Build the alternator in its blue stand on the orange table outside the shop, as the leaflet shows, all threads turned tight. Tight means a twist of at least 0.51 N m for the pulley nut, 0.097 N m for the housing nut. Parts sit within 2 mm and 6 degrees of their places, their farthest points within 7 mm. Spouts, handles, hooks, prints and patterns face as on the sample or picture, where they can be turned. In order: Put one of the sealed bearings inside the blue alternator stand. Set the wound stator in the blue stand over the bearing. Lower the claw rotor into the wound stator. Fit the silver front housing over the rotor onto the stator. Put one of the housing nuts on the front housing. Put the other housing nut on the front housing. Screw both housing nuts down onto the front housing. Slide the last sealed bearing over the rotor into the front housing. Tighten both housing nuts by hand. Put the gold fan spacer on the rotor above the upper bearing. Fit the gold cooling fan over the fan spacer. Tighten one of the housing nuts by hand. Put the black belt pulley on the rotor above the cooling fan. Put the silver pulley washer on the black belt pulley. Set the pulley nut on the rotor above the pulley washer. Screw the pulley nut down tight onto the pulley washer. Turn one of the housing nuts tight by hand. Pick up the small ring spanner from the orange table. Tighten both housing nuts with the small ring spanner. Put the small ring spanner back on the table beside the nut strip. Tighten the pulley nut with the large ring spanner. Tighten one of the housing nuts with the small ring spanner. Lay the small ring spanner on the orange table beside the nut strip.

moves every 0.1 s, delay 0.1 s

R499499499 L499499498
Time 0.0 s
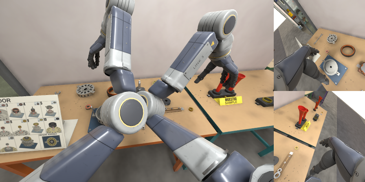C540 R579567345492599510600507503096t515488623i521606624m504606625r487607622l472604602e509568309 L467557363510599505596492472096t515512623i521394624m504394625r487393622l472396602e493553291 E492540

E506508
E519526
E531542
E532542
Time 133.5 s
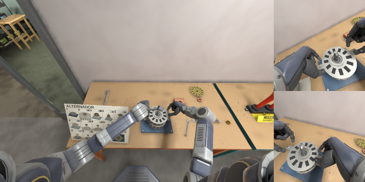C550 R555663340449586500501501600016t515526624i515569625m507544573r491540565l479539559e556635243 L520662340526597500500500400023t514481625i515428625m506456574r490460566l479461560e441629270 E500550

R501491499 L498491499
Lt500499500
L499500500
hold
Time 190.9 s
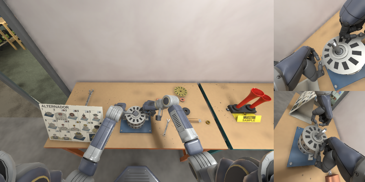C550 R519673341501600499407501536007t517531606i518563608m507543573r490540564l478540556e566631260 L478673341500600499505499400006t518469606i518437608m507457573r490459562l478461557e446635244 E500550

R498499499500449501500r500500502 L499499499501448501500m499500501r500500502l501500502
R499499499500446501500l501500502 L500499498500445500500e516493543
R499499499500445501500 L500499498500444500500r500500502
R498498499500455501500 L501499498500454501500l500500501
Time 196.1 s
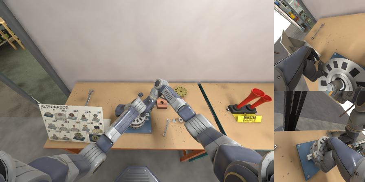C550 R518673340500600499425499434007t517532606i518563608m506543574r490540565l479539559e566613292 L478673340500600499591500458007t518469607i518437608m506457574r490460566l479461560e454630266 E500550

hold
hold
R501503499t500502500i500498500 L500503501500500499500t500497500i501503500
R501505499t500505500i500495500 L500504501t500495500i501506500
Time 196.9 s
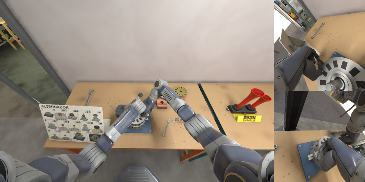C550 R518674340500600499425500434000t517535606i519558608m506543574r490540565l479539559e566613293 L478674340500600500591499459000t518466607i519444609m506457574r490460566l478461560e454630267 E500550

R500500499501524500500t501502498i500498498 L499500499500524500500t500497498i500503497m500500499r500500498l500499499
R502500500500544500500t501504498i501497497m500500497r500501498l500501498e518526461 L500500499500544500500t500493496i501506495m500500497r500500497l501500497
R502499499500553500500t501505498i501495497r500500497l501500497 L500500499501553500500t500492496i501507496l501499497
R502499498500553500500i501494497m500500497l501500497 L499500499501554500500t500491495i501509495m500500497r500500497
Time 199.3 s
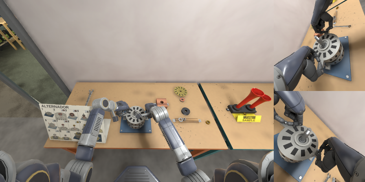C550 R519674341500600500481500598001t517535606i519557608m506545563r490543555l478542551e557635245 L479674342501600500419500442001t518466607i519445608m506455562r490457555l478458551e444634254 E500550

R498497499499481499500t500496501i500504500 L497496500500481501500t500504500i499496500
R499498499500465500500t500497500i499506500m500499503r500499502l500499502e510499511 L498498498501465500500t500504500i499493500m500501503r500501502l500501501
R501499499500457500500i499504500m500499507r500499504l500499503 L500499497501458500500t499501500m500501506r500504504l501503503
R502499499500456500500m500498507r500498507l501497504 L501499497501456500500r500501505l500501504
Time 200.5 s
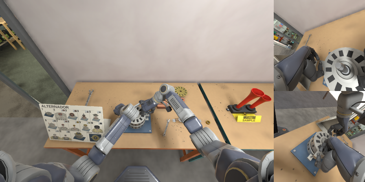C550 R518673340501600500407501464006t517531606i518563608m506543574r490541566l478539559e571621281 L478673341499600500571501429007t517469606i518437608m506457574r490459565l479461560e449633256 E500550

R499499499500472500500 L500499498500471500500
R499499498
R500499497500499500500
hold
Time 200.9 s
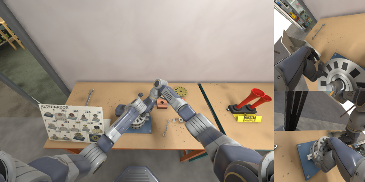C550 R518673340501600500425500434006t517531606i518563608m506543574r490541566l478539559e567613292 L478673340499600500591501459007t517469606i518437608m506457574r490460566l479461560e455630266 E500550

hold
R500502500t500504501i501494500 L500502500t500495500i500505500
R500503499501501500500 L501504499500500499500
R500502499t500504500i501494499 Li501506500
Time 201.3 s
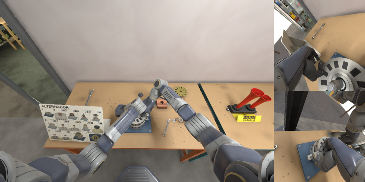C550 R518674340500600500425500434003t518533606i518560608m506543574r490541566l478539559e567613293 L478673340499600500591500458003t517467606i518439608m506457574r490460566l479461560e455630267 E500550

R500500498500500500500i500494500 Lt500503500i501506500
Rt500498499i500499499 L499500499i501506500
R500500499500504500500t501501498i501496497m500500499r500500499l501500499 L499500499500504500500t500501499i500502498
R501501500500523500500m500500498r500500498l501500498 L500500500499524500500t501496498i501503497m500500498r500500499l500500499
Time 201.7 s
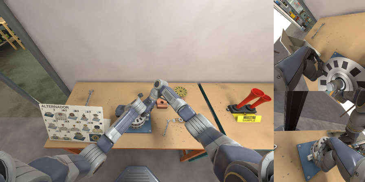C550 R518674340500600500424500435001t517534606i519556608m506543574r490541566l478539559e567613293 L478674340500600500591500458002t517468607i519445609m506457574r490460566l479461560e455630266 E500550

R502500499500544500500t500503499i500496498m500500497r500500497l500500497e518526462 L500500500499544500500m500500497r500500497l500500498
R502500498500553500500t500504499i501495498m500500497r500500497 L500500499500553500500t501496498i501504498m500500497l501500497
R502500498500554500500i501494498m500500497r500500497l500500498 L500500499501553500500t500496498i500505498m500500497r500500497
R502500498500550500500t501505498i501493497m500500497l501501498 L500500500501550500500t500495498m500500497r500500497l501499498
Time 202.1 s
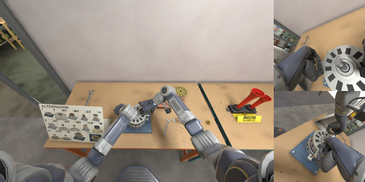C550 R518674341500600500400500492000t517535606i519556608m506543570r490541562l479539556e572622279 L478674340500600499548499412001t518466606i519444608m506457571r490460563l479461557e448634254 E500550

R501501498500546500500t501506497i501492496m500500497r500501498l501501498 L499501499500546500500i501507497m500500497l500499498
R501501498500544500500 L499501499500544500500t500494497m500500497r500499498l500499498
R501501498500543500500t502508496i502491495m500501498r499501498l500501498 L499501500500543499500t501493496i502508496m500500497r500499498l500499498
R501501497500543499500 L499501500500543499500
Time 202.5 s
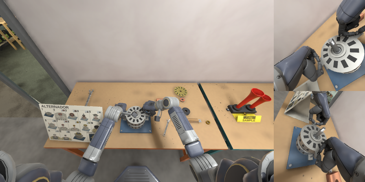C550 R519674341500600500418500557000t517535606i519556608m506543567r491541560l479540554e567632258 L478674341500600499482499402001t517466606i519444608m507456567r490459560l479460555e446635244 E500550

R500501497500543499500t501509496i502490495m500501498r500501497l500500498 L499501500500543500500t501492495i501509495m500499498r500499498l500499498
R499501497500544500500e481504477 L500501500500544500500
R499501497501539500500t501509495m500501497r500501498l500501498 L499500500500540499500
R498501497501523500500 L499500500500523499500t501491495m500499498r499499498l500500498
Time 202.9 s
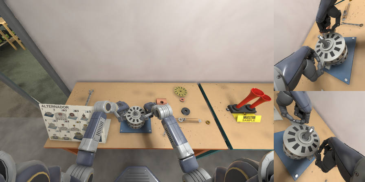C550 R520674341500600500468500595001t517534607i520556608m506545565r490542557l479541552e558635247 L478674342499600500427499432001t517466606i519445608m507455565r490458558l478459552e445634250 E500550

L499500500500507499500
hold
hold
Rt501506497i500494496 Lt500494497i501506497
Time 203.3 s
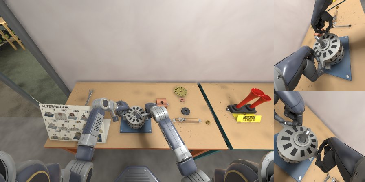C550 R520674341500600501481499598001t517534607i520556608m506545563r490543556l478542551e557635245 L479674342500600500419500442001t518466606i519445608m507455563r490457556l478459551e444634254 E500550

R498501498499500499500t500502499i500498499 L499500499500501500500t500499499i500502499
R497500497t500499500i500501500 L498499499t500501500i500499500
R497498497499496500500t500497500i500503500 L498497499500497500500t500503500i500497500
R498498498499481500500t500495500i500504500 L498497499500481500500t500505500i499496500
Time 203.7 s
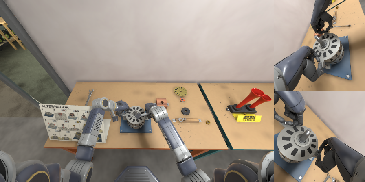C550 R519674340500600500480500598002t517534606i520557609m506545563r490543556l478542551e557635245 L478674342500600500418500442002t518466606i519444608m507455563r490457556l478459551e444634254 E500550

R499498499500465500500i500506500m500499502r500499501l500499501 L499498498500464500500t500503500i499494500m500501502r500501502l500500501
R500499499500457500500t500499500i499504500m500499505r500499504e514497520 L500499497500457501500t499500500m500501505r500503503l500501503
R501499500500456500500t501501500m500500506l501498505 L501499497501457501500t500499500m500500506r500502506
R502500500500457500500m500500506r500499507l500499503 L501500498501457500500t500499500m500500506l501502505
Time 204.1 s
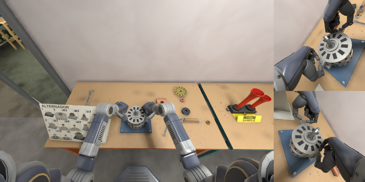C550 R519673341501600499435501576008t517530606i519562608m506544566r490542559l478541552e560634249 L478673341500600499458499409008t517470606i518438608m507456566r490460559l478459553e447635246 E500550

R499500500499457501500i499500499m500500505l501499505 L500500499500457500500m500500505l501500504
R498499500499457501500m500499505r500499504l500499504 L500499499500457500500m500500502r500500502l500500503
R498499499500455501500l501499504 L499498499501455500500m500500502r500500502l500500502
R498499498500451501500r500500501l500500502 L499499498501451500500r500500502
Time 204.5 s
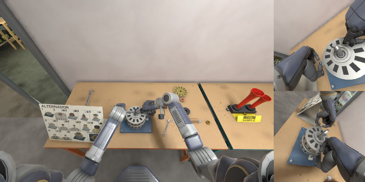C550 R518673341501600499402501521007t518531606i518563608m506544573r490540565l479539558e568630264 L478673341500600499520499402007t518469606i518437608m507456572r490460563l478460557e447635245 E500550

R499499498500448501500 L500499498500447500500r500500502l501500501
R498499499500446501500 L500499498500445501500m500500501l501500501
R498499499500452501500 L500499499500451501500
R499498499500472500500 L500499498500471500500m500501501
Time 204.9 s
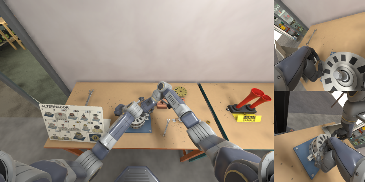C550 R518673340500600499415500447007t518531606i518563608m506543574r490540566l479539559e569618286 L478673340500600500583501444007t518469606i518437608m507456573r490460565l479461559e451632260 E500550

hold
hold
L500499498
R500500498500500500500
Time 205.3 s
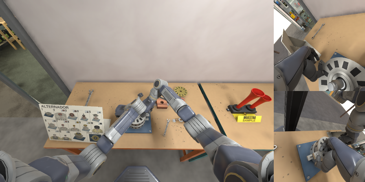C550 R518673340501600499425500434007t518531606i518563608m506543574r490540566l479539560e566614292 L478673340500600500591500458007t518469606i518437608m507457574r490460566l479461559e455630266 E500550

Rt500502500i500499500 Lt500498500i500502500
R500501501t500505500i501495500 L500502500t500495500i501505500
R500503500 L500503499
R500502499i501495500 L500502499i501505500
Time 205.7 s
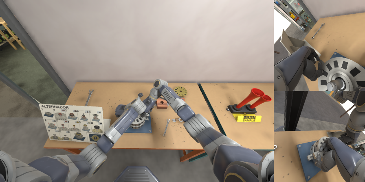C550 R518674340501600499425500434002t518534606i518560608m506543574r490540566l479539560e566613292 L478674340500600500591500458002t518466606i518440608m507457574r490460566l479461559e455630266 E500550

R500501498501500501500t500499500i500495500 Lt500503500i500505500
Rt500497500i499500500 Li500505500
R500500499500501500500t500501498i500497498m500500499r500500499l500500499 L500500499t500499499i500502499
R501500499500517499500t501503498m500500497r500500498l500500498 L500501499499517500500t501496498i501502497m500500498r500500498l500500499
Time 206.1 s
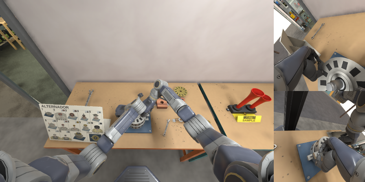C550 R518674340500600500425500434002t517533606i518557608m506543574r490540566l479539559e566614292 L478674340500600500591500458002t517468606i519445608m507457574r490460566l479461559e455630266 E500550

R501500500500539500500i501497499r500500497l501500497e517523467 L500501499499539500500m500500497r500500497l500500498
R502500499500551500500t501503499i501496498m500500497r500500497 L499500499500551500500t501495498i501504498l500500497
R502500498500554500500t500504499i501495498m500500497r500500497l500501498 L499499499501554500500t500495498m500500497r500499497
R501501498500551500500m500500497l500501498 L499499500501552500500i501506498m500500497l500499498
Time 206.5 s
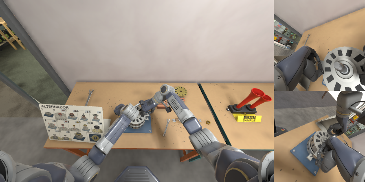C550 R518674341500600500401500485001t517535606i519557607m507544570r490540562l479539556e570622280 L478674340500600499554499416001t518466606i519444607m507457571r490460563l479460557e449633255 E500550

R501501498500547500500t501505498i501494497m500500497r500501498l500501498 L499500500500547500500t500494497m500500497r500499498l500499498
R501501498500544500500t502506497i501493496r500501498l500501498 L499500500500544500500
R500501498500543500500t502507497i501492496m500501498 L499500500501543499500t500492496i500507497m500499498r500499498l500499498
R500501498500543499500t502508497m500501498r499501498l500500498 L499500500501543499500i501508497m500499498r500499497
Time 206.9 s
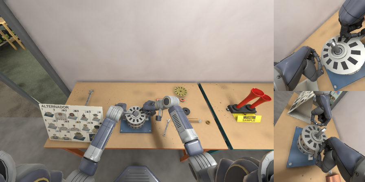C550 R519674341499600500415500552000t517535606i519557608m507544567r490541560l478541554e566632260 L478674341500600499487499401000t518466606i519444607m507457568r490459560l478459554e446635244 E500550

R500501497500543499500t502508496i502491495m500501498r499501498l500500498 L498500500500543500500t501491495i502509496m500500497l500499498
R499501497500543500500 L498500501500544500500e491498523
R499501497500542500500t502509496i502490495m500500498r500501498l500501499e487502484 L499501501500542499500t501490495i500509495m500499498r500499498l501500498
R498500498501529500500 L499500500501529499500
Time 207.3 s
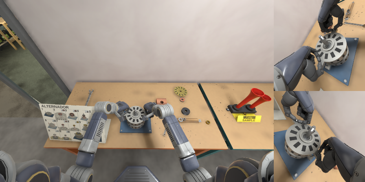C550 R520674341499600499463500593001t517535606i519557608m507545565r490542558l478541552e559634247 L479674342500600499430499428000t518466606i521445608m507456564r490458558l478458552e445634249 E500550

hold
L498501500500503500500
hold
hold
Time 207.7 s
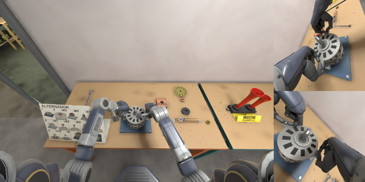C550 R520674341499600500480499598001t516535606i519556608m507545563r490543556l478542551e557635245 L479674342500600500418500442001t518466607i519445608m507455564r490457556l479459551e443634255 E500550

L499500499
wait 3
Rm500500499 Li502508495m500500499
R498501498t501504498i500496498 L498500500t500495498i501504498
R498501498499500499500t500499500i500501500m500500501 Lt500501500i499500500m500500501
R497499498t500498500i500502500m500500501 L497499500t500502500i499498500m500500501
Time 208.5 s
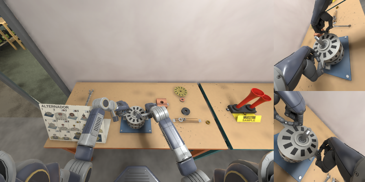C550 R520674341499600501480499598001t516534606i519556608m507545563r490543556l478542551e557635245 L479674342500600500418500442001t518466607i519445608m507455563r490457556l479459551e443634255 E500550

R497498498499497499500t500496500i500503500 L497498500500497500500t500504501i500497500
R498497499500481500500t500496500i500504500 L498498499500481500500t500505500i499496500
R500498500500465500500t500499500i499505500m500499504r500499502l501498502e511498511 L499498498501464500500t500503500i499494500m500501502r500501502l500501501
R501499500500458500500t501500500m500499507r500497504l500499503 L500498497501457501500t500500499m500501505l500501503
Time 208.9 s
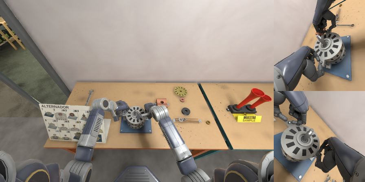C550 R519673340501600499469501595006t516531606i519559608m507545564r490543556l478542551e558635245 L478673342500600499426499433006t518470607i518442608m507455564r490457556l479459551e444634252 E500550

R502499499500457501500m500499507r500498506l500498505e522494528 L501499498501457501500m500500506r500502506l500501503
R500499500500456501500m500500506r500499504 L501500499500457500500t499498500m500500506r500501504l500501505
R501500501500457501500l500500503 L500500499500457500500m499500505
R498499500499457501500r500500502l501500502 L499499499500457500500r500500502l500500503
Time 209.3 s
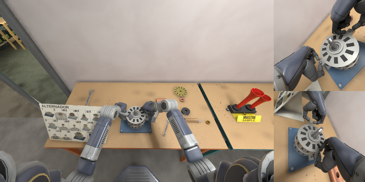C550 R519673341501600499418501558007t517531606i518563608m507543572r490540562l478539556e566632257 L478673341500600499481499402008t518469606i518437608m507456570r490459561l478460555e446635244 E500550

R498499499500455500500r500500502 L499499499501455500500
R498499499500451500500r500500502l501500501 L500499498501451500500m500500501r500500502l500500502
R498499498500448501500m500500501r500500502l500500501 L500499498501447501500r500500502
R498498498499446501500l500500501 L500499498500445501500r500500502l501500501
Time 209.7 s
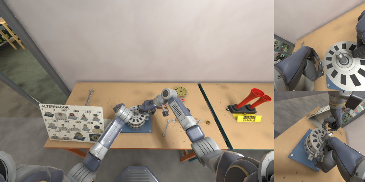C550 R518674341502600499400502493007t517531606i518563608m507543573r490540565l479539558e572624276 L478674341500600499546499411007t517469607i518437608m506456573r490459564l478460558e447634251 E500550

R499498499499452501500 L500498498500451500500m500500501
R499498499500472501500 L500498498500471500500r500500501l501501501
hold
hold
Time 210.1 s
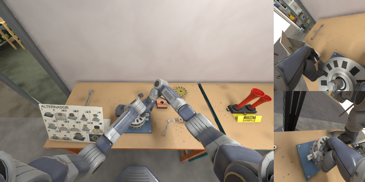C550 R518673340500600499425500434007t517531606i518563608m507543574r490540566l478539559e567612292 L478673340500600500591500458007t517468607i518437608m506457574r490459566l479461559e454630266 E500550

hold
hold
R500502501t500501500i500498499 L500502501t500499500i500502500
R501504501t500505500i501494499 L500504501t500496500i501506500
